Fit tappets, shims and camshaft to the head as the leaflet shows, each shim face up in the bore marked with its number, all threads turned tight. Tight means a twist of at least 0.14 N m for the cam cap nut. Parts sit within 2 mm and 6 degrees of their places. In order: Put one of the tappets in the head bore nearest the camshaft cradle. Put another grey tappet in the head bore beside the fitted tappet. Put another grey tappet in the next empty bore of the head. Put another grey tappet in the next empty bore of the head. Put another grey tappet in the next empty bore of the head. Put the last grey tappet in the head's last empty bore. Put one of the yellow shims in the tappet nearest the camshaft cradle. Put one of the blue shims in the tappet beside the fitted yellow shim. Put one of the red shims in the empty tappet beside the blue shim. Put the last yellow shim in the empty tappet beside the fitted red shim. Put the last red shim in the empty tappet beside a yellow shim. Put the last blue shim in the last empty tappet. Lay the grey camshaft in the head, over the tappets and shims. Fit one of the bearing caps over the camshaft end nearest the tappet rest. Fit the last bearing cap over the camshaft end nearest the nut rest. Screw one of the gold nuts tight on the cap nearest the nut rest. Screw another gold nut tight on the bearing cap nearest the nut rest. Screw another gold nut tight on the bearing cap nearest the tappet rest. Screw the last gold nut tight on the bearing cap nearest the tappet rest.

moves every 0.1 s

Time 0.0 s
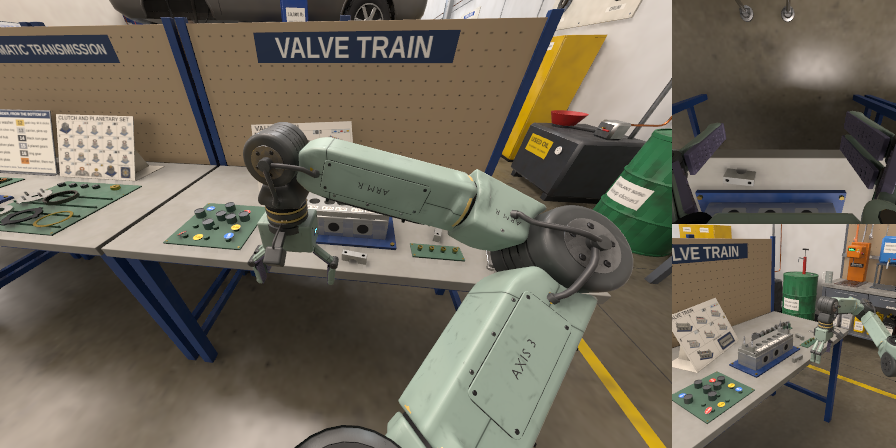C535 R483585324500600500401500512120e568546300 E507536

hold
R500498500
R500494500
R500493500
hold
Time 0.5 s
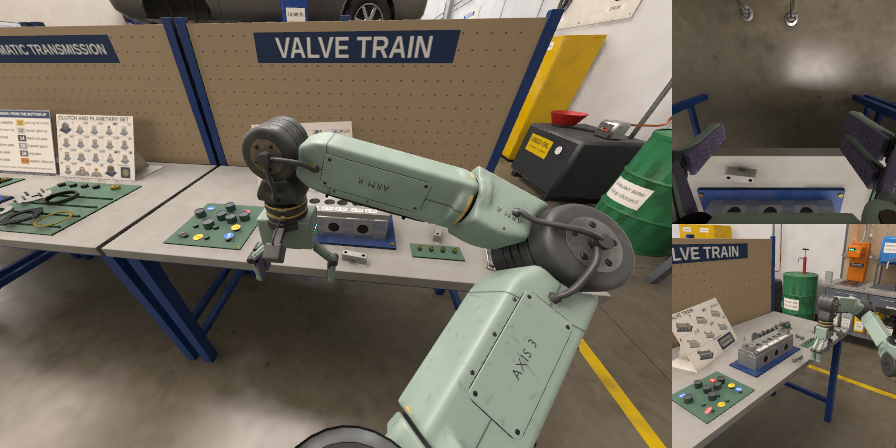C535 R483583324500600500401500512120e567545300 E507536

hold
hold
B503502500
B510507500
B520514500
B531521500
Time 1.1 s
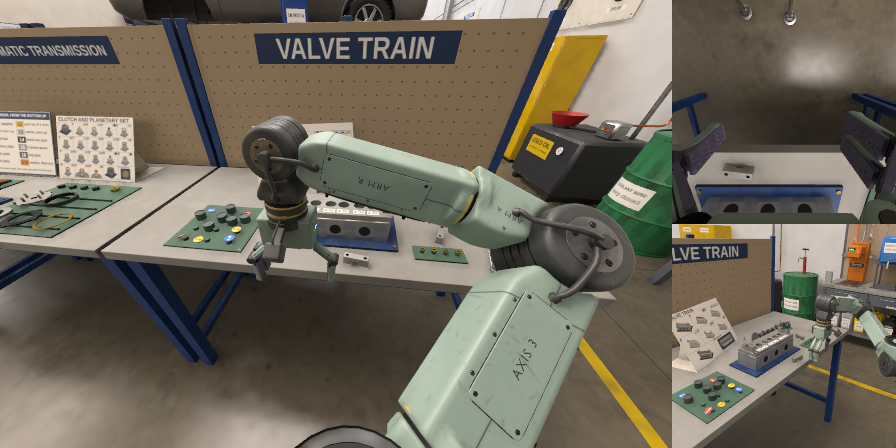C535 R483583324500600500401500512120e567545301 E507536

B541528500
B548532500
B553536499
B555538499
B558540499
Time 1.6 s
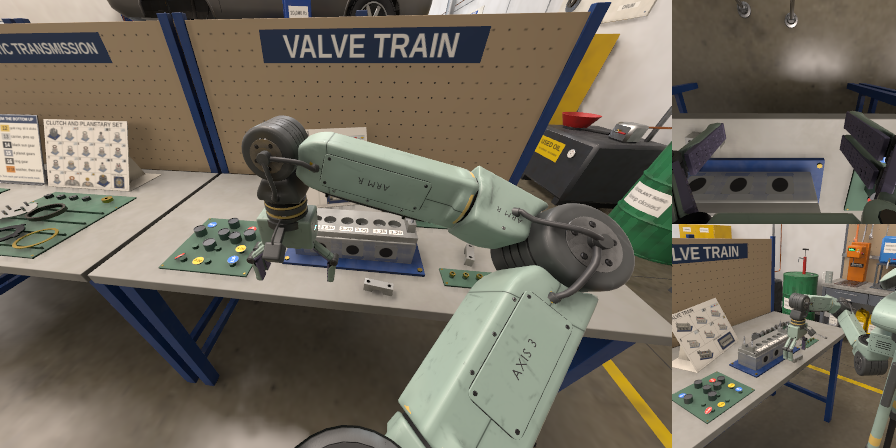C535 R483583324500600500401500512120e567545300 E507536

B556539500
B552535500
B547532500
B541528500
B533523500
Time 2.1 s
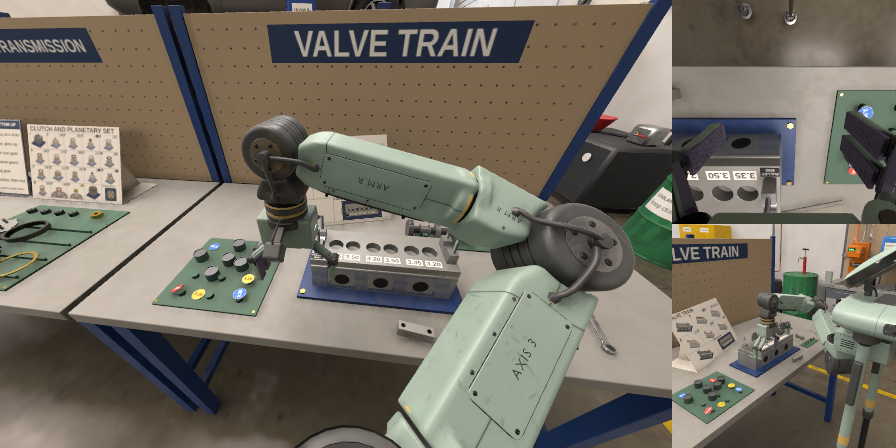C535 R483583324500600500401500512120e567545300 E507536

B523516500
B511508500
hold
hold
hold
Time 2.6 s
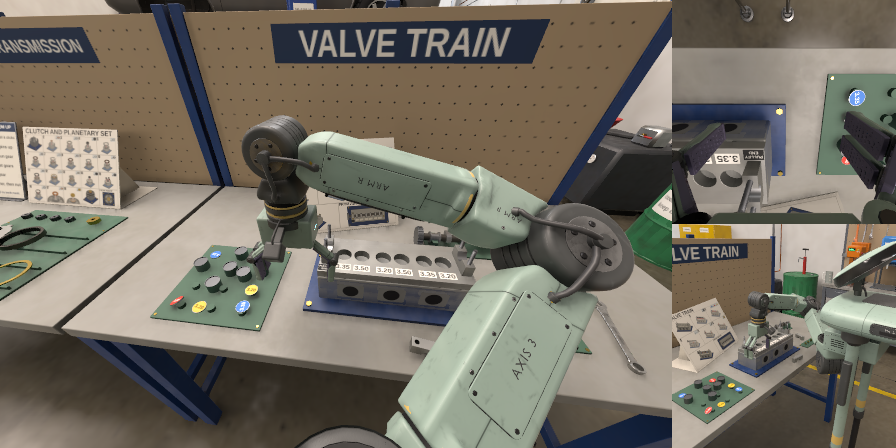C535 R483583324500600500401500512120e567545300 E507536

hold
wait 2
E491506
E470519
E448533
E441537
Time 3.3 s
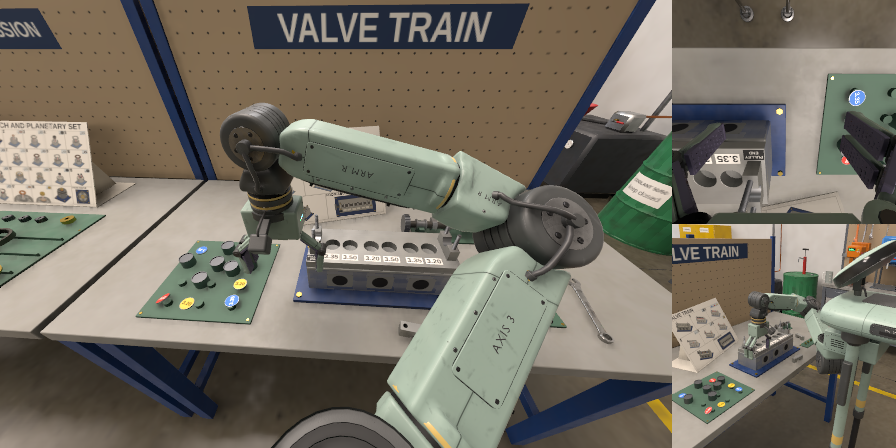C538 R475581322500600500400500503120e561544306 E502539

E455528
hold
hold
hold
hold
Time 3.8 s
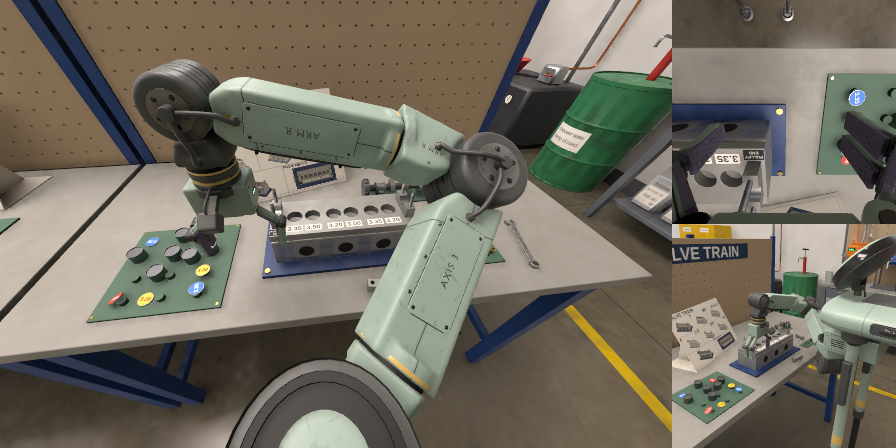C544 R461579318500600500401500488120e548542315 E493545

hold
hold
R499492501
R497484502500501500460
R494480503500506500460
R491482505500513500460
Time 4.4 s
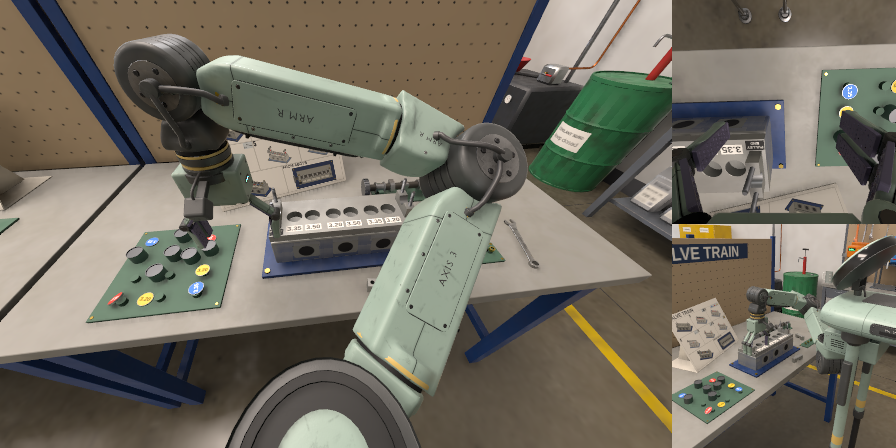C544 R459573319500600500400500493110e546539315 E493545

R488482508500517500460
R485483510500519500460
R482487512500521500460e481489505
R481494512500521500460e480496509
R482501511500520500465e483500509
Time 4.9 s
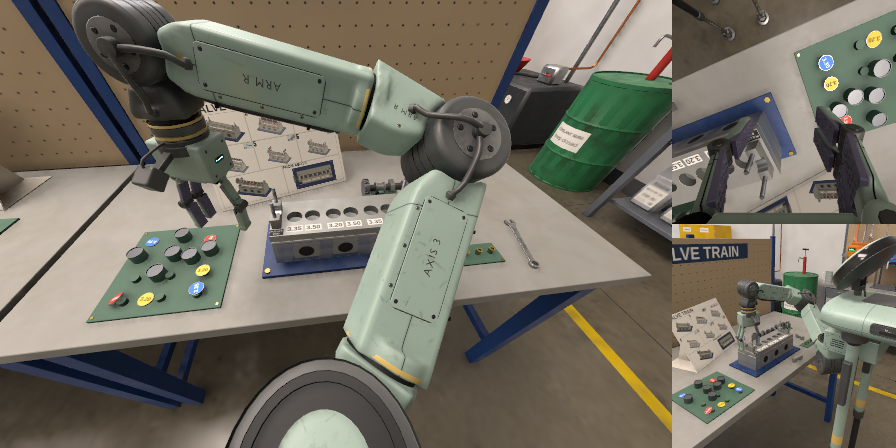C544 R451567324500600499404500528066e538532316 E493545

R484505510501521500500e484505511
R485508510501521500500e487505509
R486511509500520501500e488508510
R485514510500520501500e487511512
R484517510500521500500e487508510
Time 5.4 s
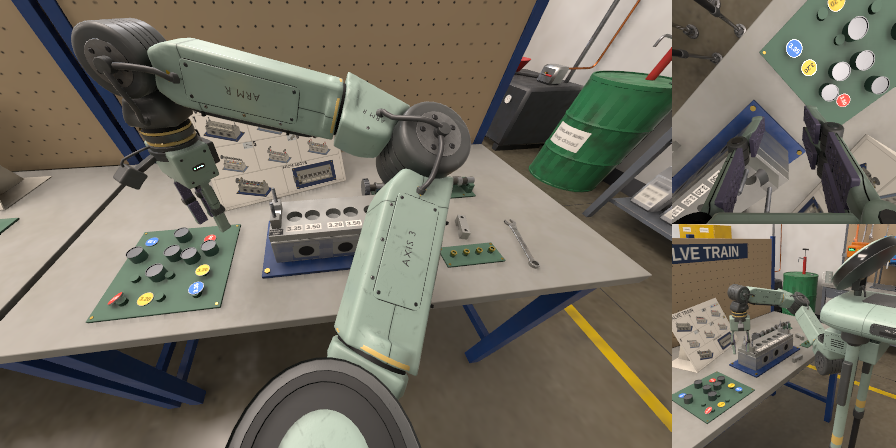C544 R443573329500600500420500560044e530535321 E493545

R484518510501520500500
R484518510501520500500e488506508
R484518511501520501500e486513512
R484520511500521501500e487511510
R483520510500521500500
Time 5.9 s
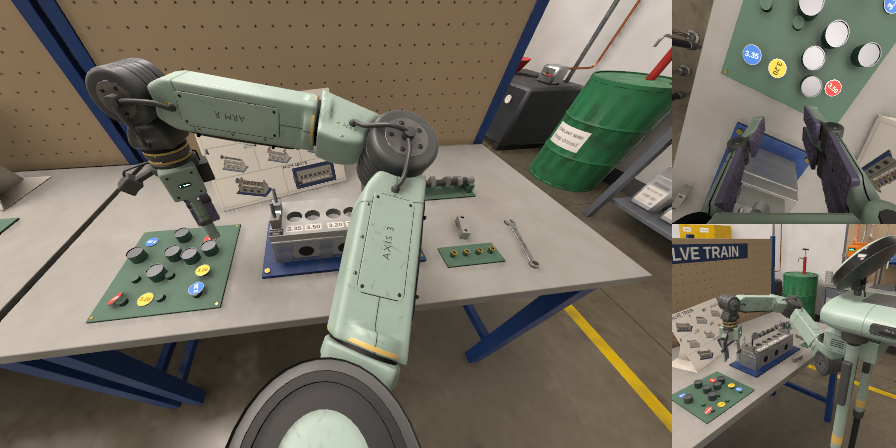C544 R434583334500600500448500585044e523539326 E493545

R483518510500520500500
R484518510500520500500e487506506
R484519510501520501500e486516510
R485519510501519501500e488515509
R487518508500518500500e489509506
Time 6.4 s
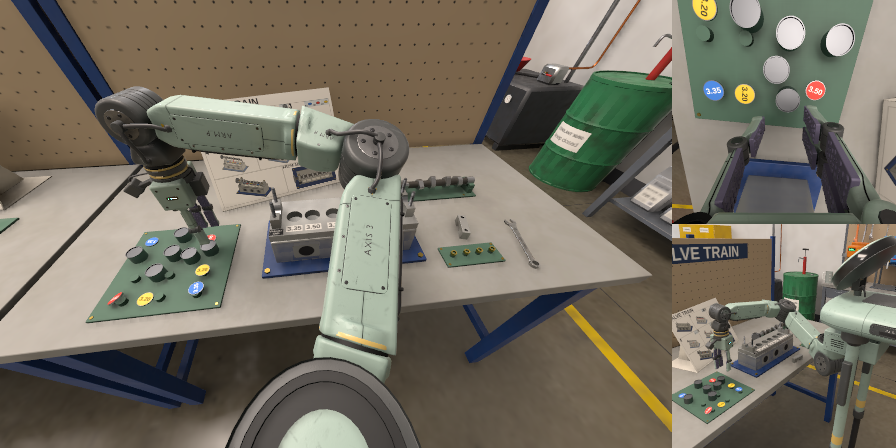C544 R427591339500600500477500597044e516543329 E493545

R491516506500512500500
R495515503501506500500
R498510501
hold
hold
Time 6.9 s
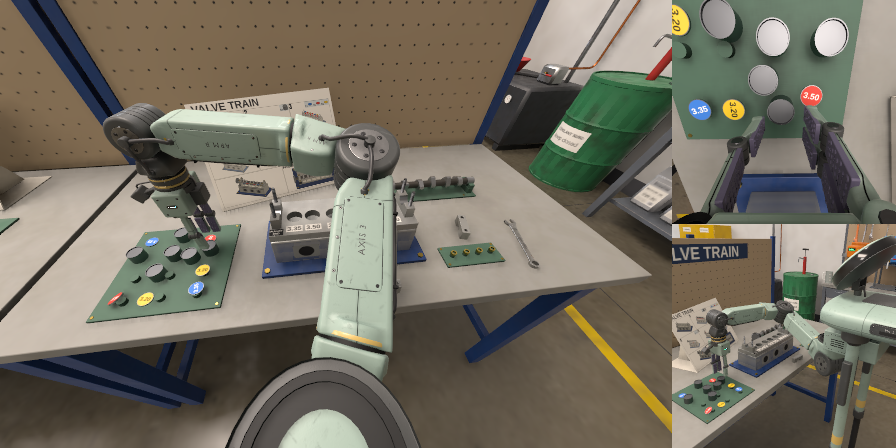C544 R424597341501600500489500599044e513545331 E493545

hold
R497505499500500501500
R495510497
R495514496
R497513498
R499508499
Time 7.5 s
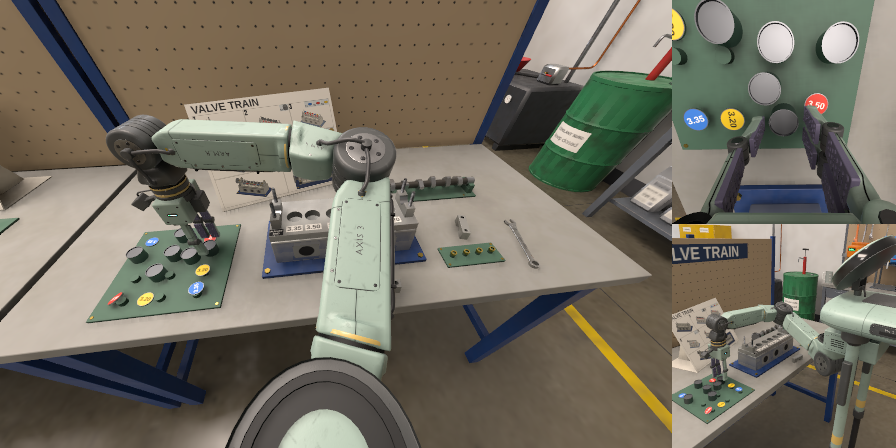C544 R423601340500600500489500599044e512547332 E493545

hold
hold
R500500500500500500486
hold
hold
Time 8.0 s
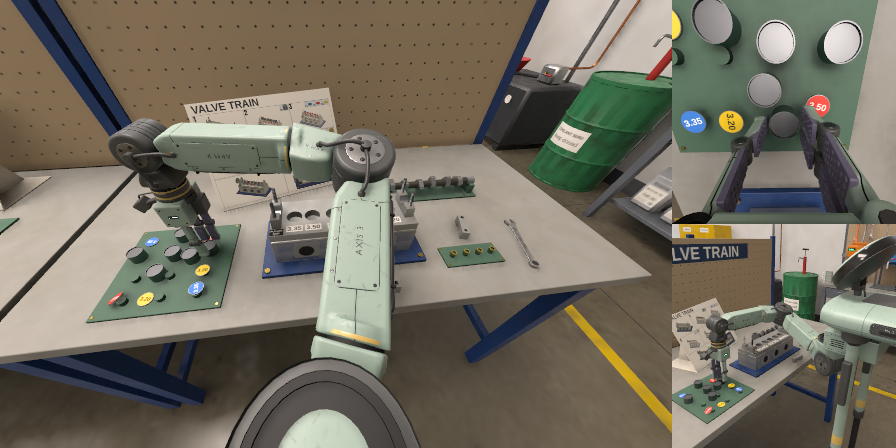C544 R422603339500600500489500599036e512547332 E493545

hold
hold
hold
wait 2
R500494500
R501486500
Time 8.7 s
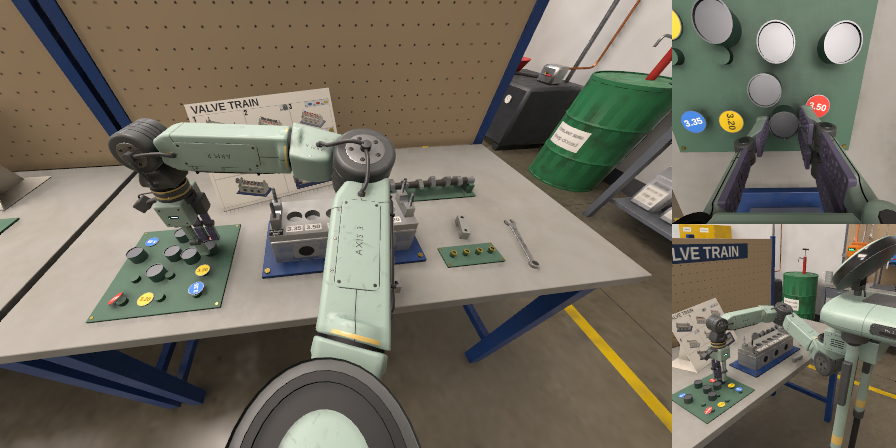C544 R422602339500600500489500599034e512547332 E493545

R502477500
R504470501
R514466502
R525464503
R535462504
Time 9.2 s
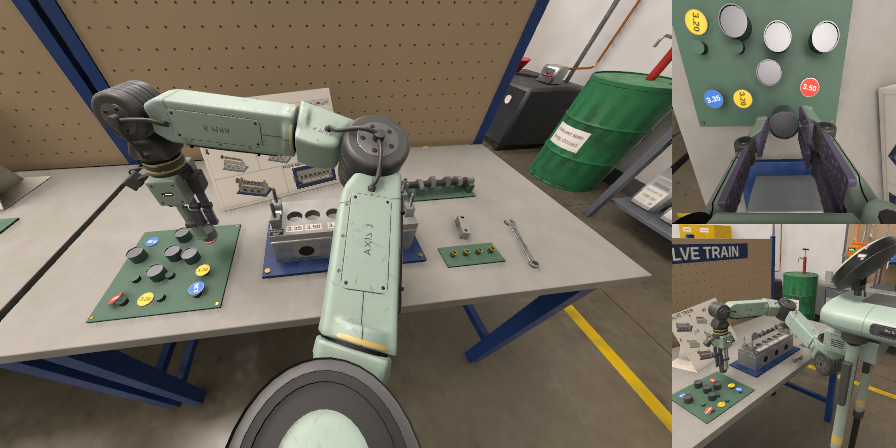C544 R428587340499600501489499599034e517541328 E493545

R539459504
R539460504
R540459504
R541461505
R543464505
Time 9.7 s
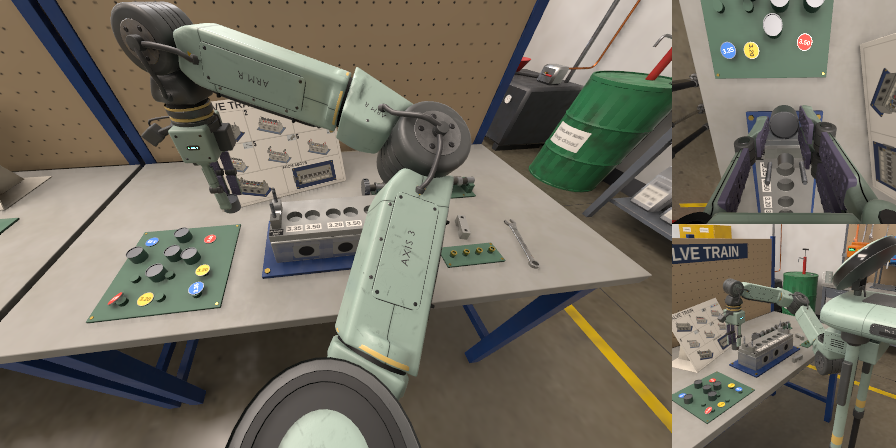C544 R448566342499600501489499599034e532534320 E493545

R547472505
R551479506
R554490507
R557497507
R558503506e538509476
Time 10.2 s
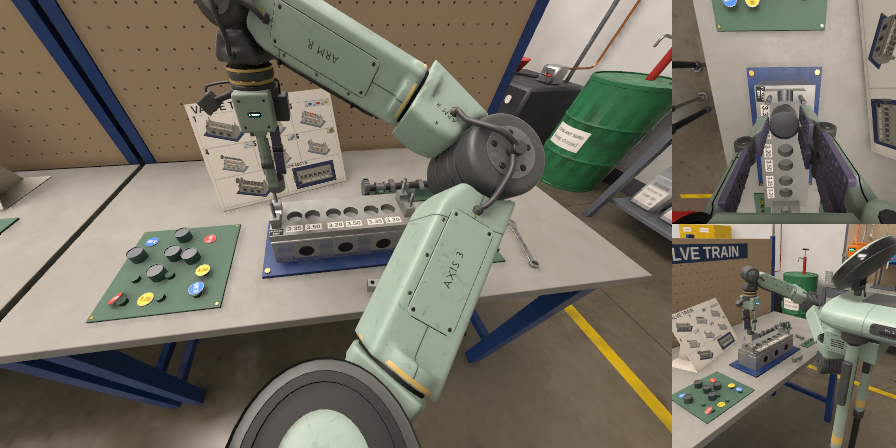C544 R471557345499600501489499599034e549536312 E493545

R556506506e536504471
R557508506e534505470
R556509506e532502466
R555510506e528504468
R556510506e525501466
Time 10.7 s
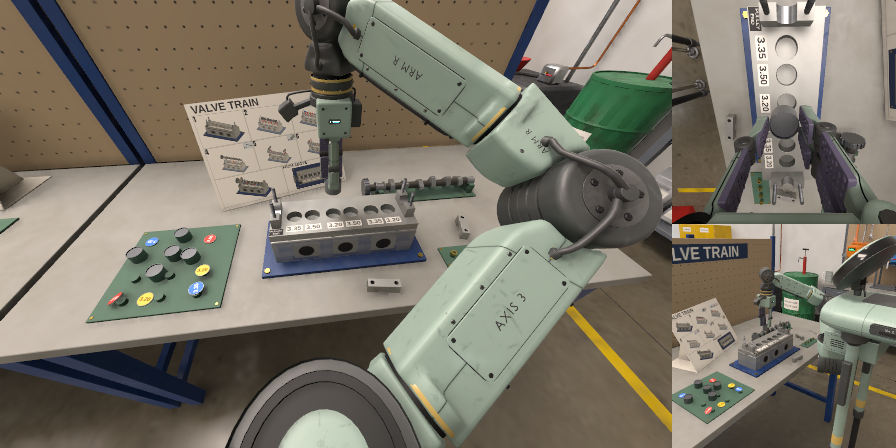C544 R503561348499600500489500599034e566539296 E493545

R556510506e522502468
R556510507e519505472
R552512506e516504474
R545515505e512500475
R530519503e510503481
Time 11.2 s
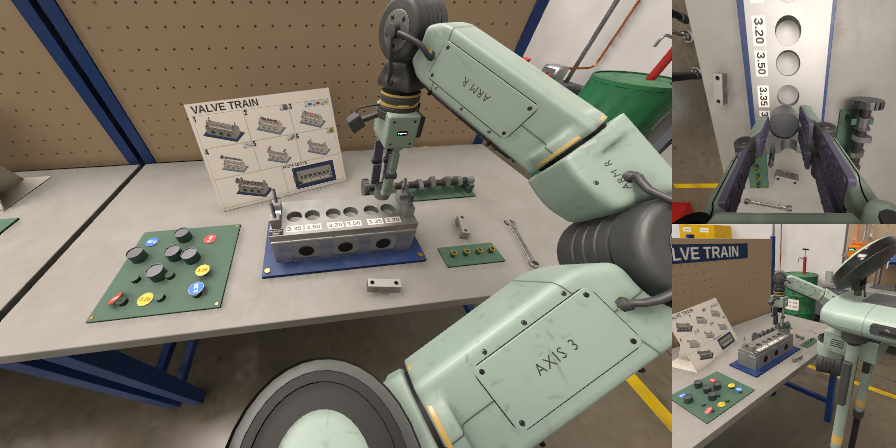C544 R530568352499600500489500599034e575540281 E493545

R516524502
R506524501
R502518500
R500509499
R499503500
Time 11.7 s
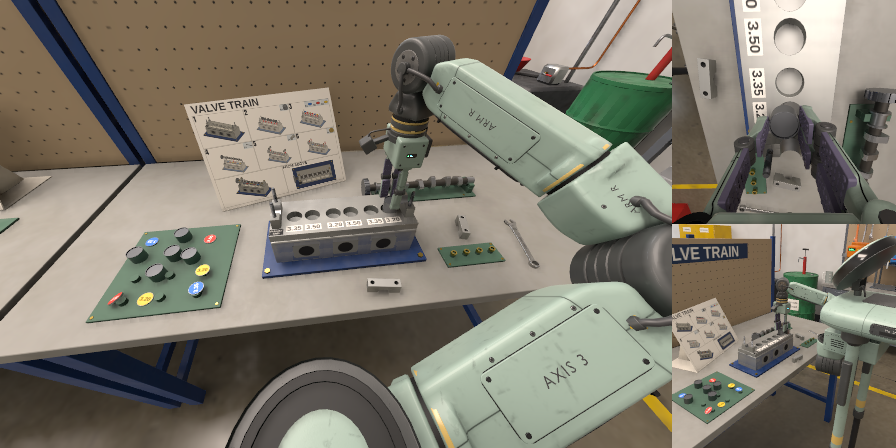C544 R534577352500600500489500599034e579545278 E493545

hold
hold
hold
R499500502
R499501504
R498501506
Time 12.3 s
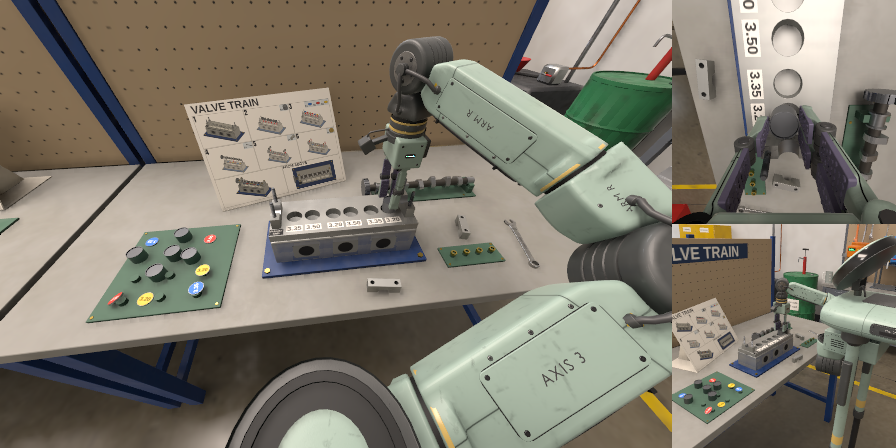C544 R534577353500600500489500599034e578545279 E493545

R499502504
R500504502
R500505500
R500506500
R500505500
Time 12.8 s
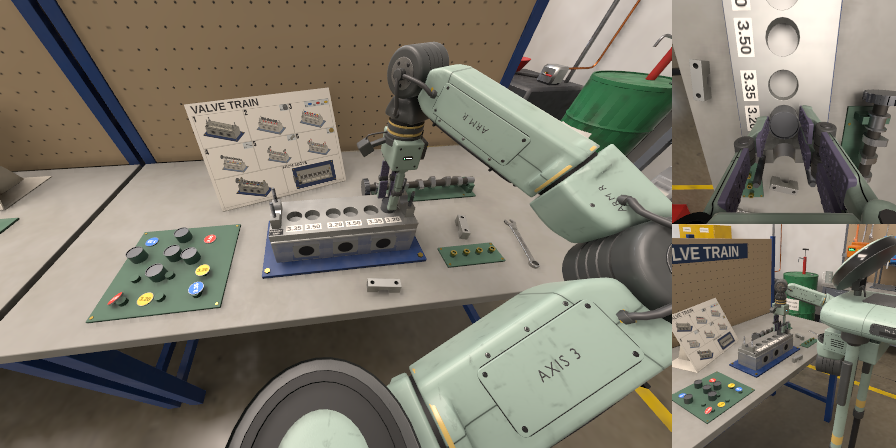C544 R533579354500600500489500599034e578546280 E493545

R500505500
R500505500
R500506500
R500506500
R500505500
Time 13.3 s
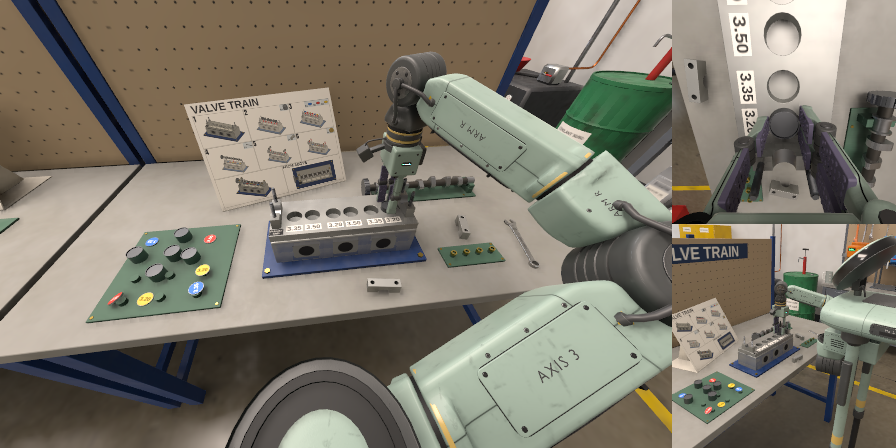C544 R533582354500600500489500599034e579547280 E493545

R500503500
hold
hold
R500500500
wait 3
R500500500500500500510
hold
